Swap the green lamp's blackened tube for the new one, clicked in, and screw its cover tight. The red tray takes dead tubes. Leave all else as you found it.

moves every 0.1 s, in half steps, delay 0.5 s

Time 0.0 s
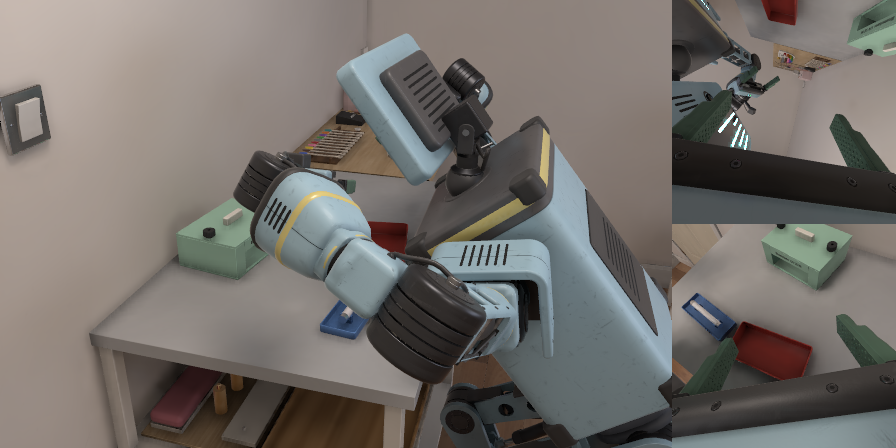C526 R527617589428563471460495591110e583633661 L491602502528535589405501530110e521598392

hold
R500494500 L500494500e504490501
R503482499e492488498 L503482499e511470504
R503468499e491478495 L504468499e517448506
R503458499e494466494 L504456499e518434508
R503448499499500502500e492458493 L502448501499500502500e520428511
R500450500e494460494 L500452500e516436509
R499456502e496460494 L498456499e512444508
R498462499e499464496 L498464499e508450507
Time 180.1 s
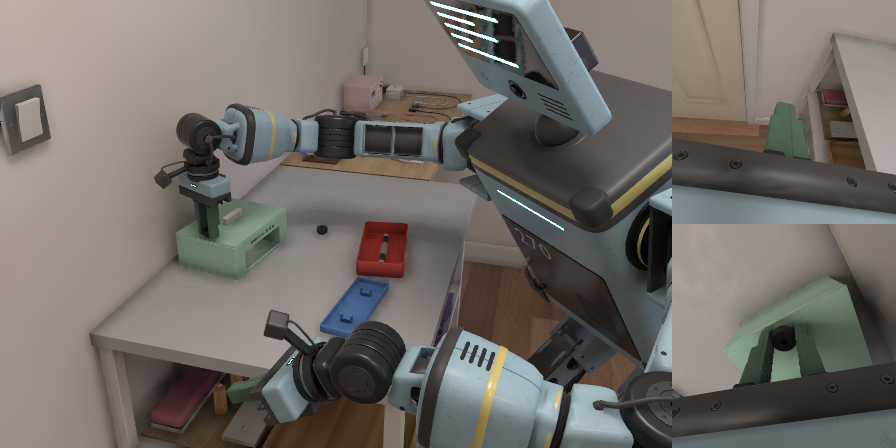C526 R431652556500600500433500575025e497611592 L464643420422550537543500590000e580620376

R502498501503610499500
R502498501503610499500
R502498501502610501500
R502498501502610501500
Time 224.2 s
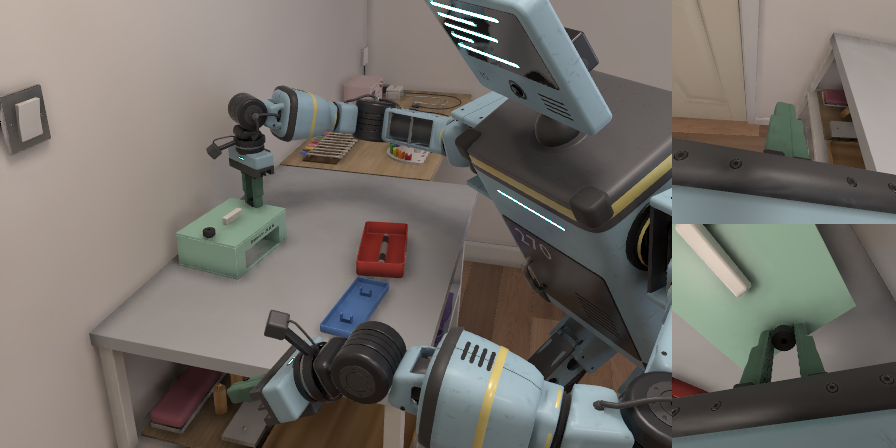C526 R450652596500600499442500582024e520612624 L464643420422550537543500590000e580620376

R499500502503602499500
R499500502502582501500
R499500502502564501500
R499500502503554499500
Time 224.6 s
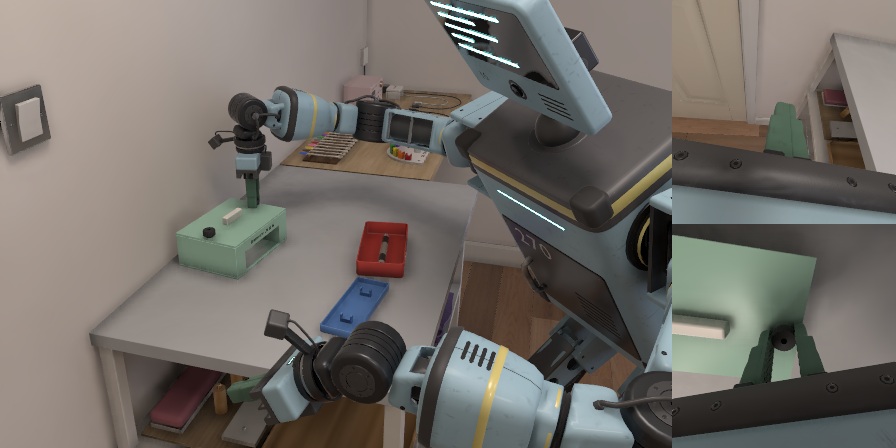C526 R450652596500600499527501596024e520612624 L464643420422550537543500590000e580620376

R499500502503552499500
R499500502502554501500
R499500502502550501500
R499500502500532500500
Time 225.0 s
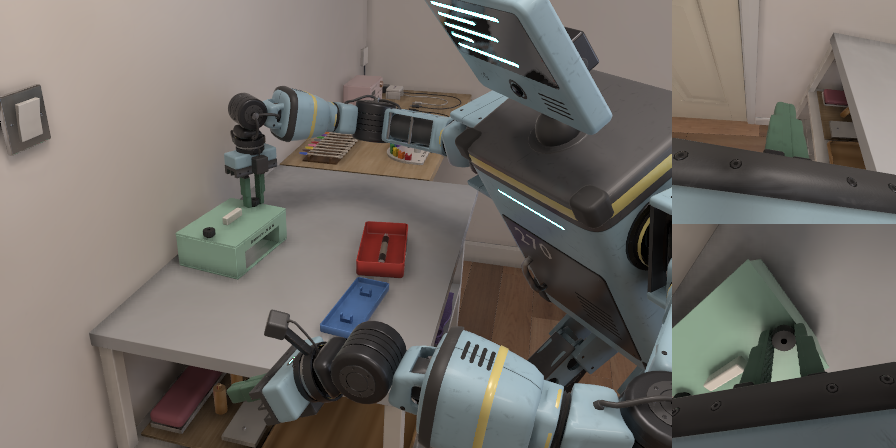C526 R450652596500600499579501562024e520612624 L464643420422550537543500591000e580620376

hold
hold
R499500502500504500512
hold
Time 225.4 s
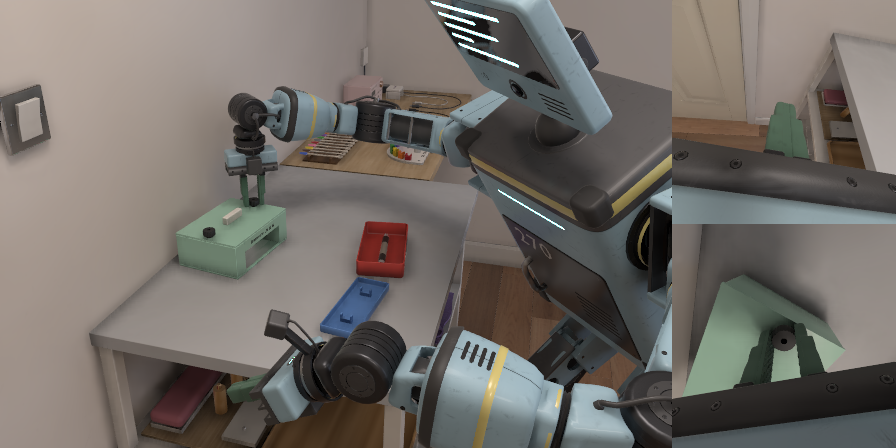C526 R450652596500600500598500522024e520613624 L464643420422550537543500590000e580620376

R500500500
hold
hold
hold
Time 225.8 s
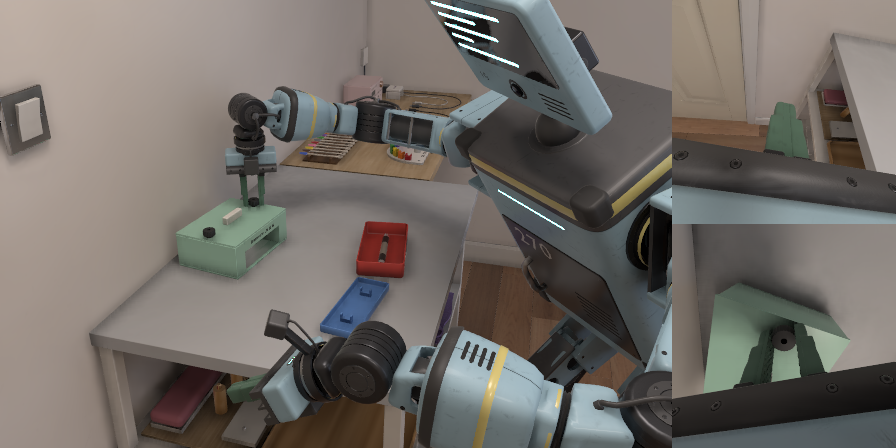C526 R450652596500600499599500513024e520613624 L464643420422550537543500590000e580620376

hold
R500476500500500500534e496486499 L500500500500500500540
R503448499502498501500 L500500500500500500540
R516428497505494504500 L500500500500500500540
R530422491506488508500 L500500500500500500540
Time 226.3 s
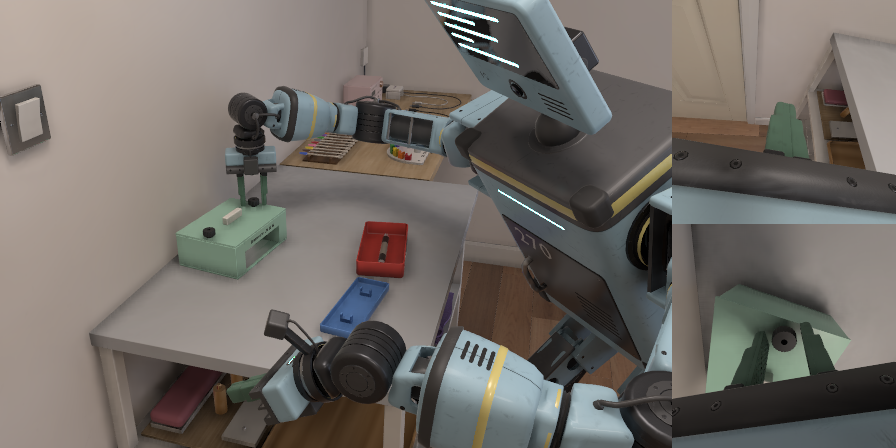C526 R450652596500600499599500512036e520613624 L464643420422550537543500590000e580620376

R547438490508482515500 L500500500500500500538
R561462486511476518500
R566474483511474518500
R565476481510474520500
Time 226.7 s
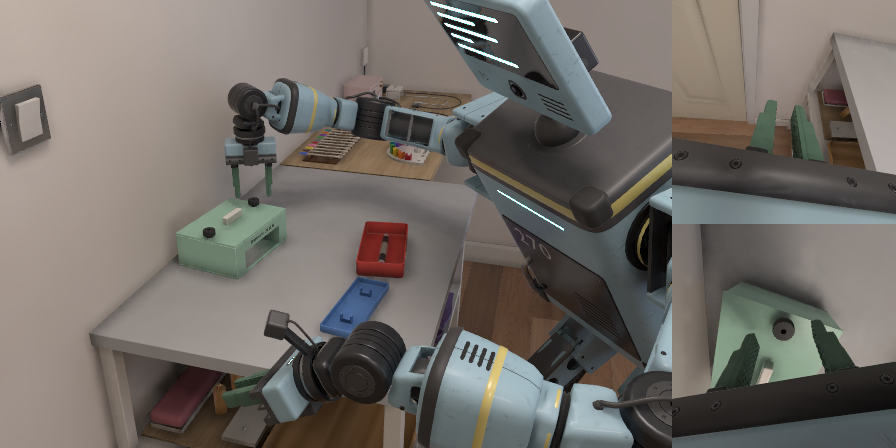C526 R450645596499600500599501513066e519611624 L464643420422550537543500590025e580620376

R565476481510472520500
R567476482511472518500
R564476483511474518500
R560478484509476518500
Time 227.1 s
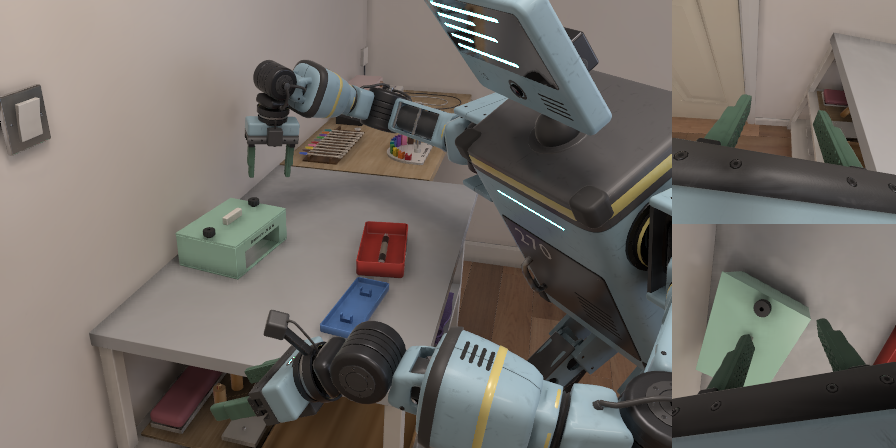C526 R462633593487599507595511528070e526607630 L464643420422550537543500590070e580620376

R547482486508482513500
R533488490506488508500
R514496494503494505500
hold
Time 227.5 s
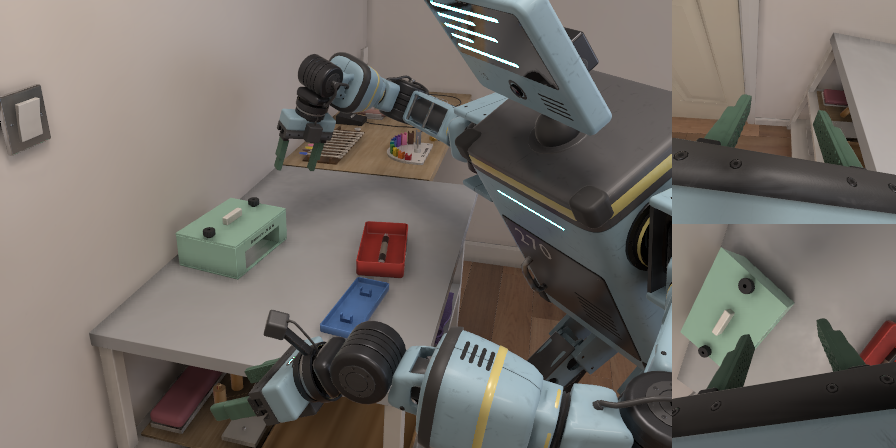C526 R476628589470595511585522548070e538604637 L464643420422550537543500590070e580620376

R500500500
hold
hold
hold
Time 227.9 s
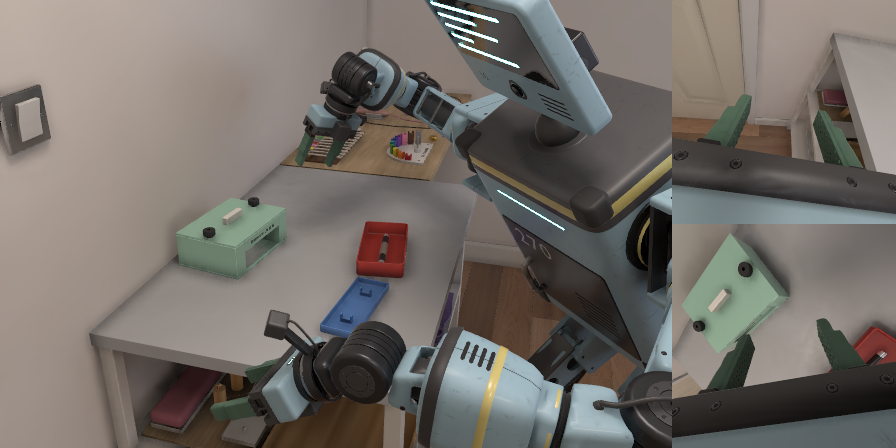C526 R485624586459591512576526559070e546601640 L464643420422550537543500590070e580620376

hold
hold
hold
hold
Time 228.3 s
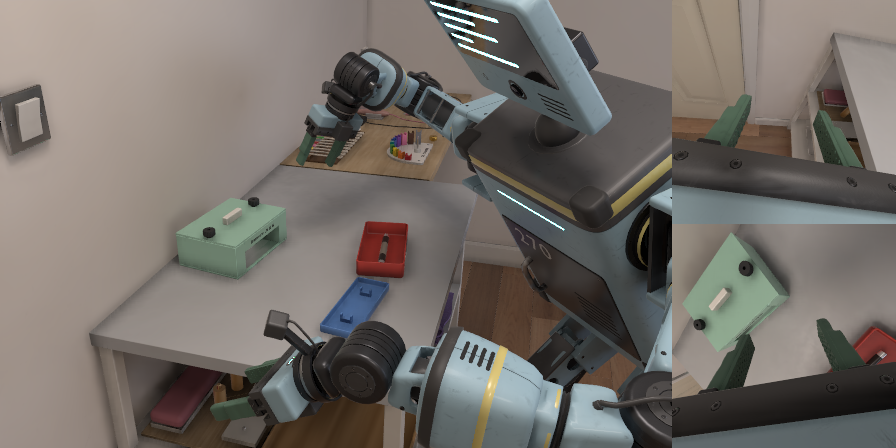C526 R485624586459591512576527559070e547601640 L464643420422550537543500590070e580620376

hold
hold
hold
hold
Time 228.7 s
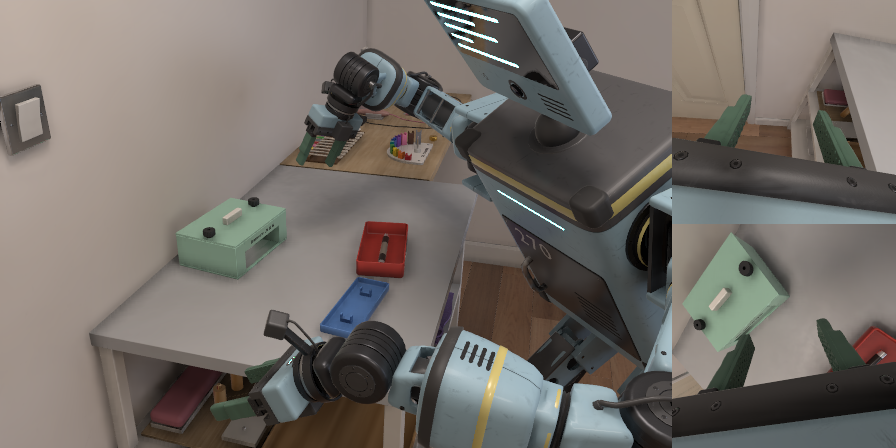C526 R485624586459591511576527559070e547601640 L464643420422550537543500590070e580620376

done
